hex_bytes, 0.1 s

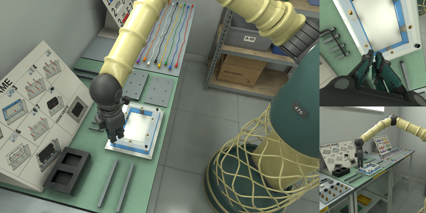R -117 642 384, 1 100 0, 61 0 -79, 8. Base. Camera 1568, 5 77 63, 100 -6 0

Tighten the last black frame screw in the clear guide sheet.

7FE81C80080B800A75FFE800800800
